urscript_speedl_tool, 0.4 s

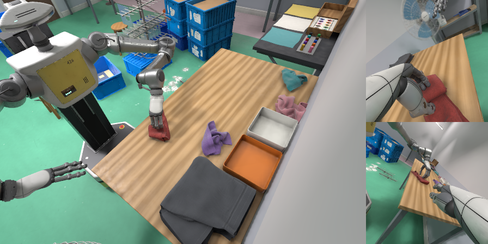R -518 682 266, 17 98 12, 81 -21 55, 39, tips 30 105 101, 29 155 104, 5 166 110, -18 153 110. L -189 756 617, 0 100 -6, 0 6 100, 42, tips 14 -22 134, 25 -80 135, 7 -80 135, -12 -81 132. Base. Camera 1601, -5 78 63, 100 7 0

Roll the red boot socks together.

speedl(in_tool([0.000, 0.000, 0.000, 0.00, 0.00, 0.00]), a=5) # right
rq_move(158) # right
set_thumb([0.000, 0.000, 0.000]) # right
set_index([0.000, 0.000, 0.000]) # right
set_middle([0.000, 0.000, 0.000]) # right
set_ring([0.000, 0.000, 0.000]) # right
speedl(in_tool([0.000, -0.018, -0.022, 0.07, 0.00, 0.00]), a=5) # left
rq_move(132) # left
set_thumb([-0.001, 0.007, 0.000]) # left
set_index([0.000, -0.007, 0.000]) # left
set_middle([0.000, -0.006, 0.000]) # left
set_ring([0.001, -0.008, 0.000]) # left
set_base([0.000, 0.000, 0.000])
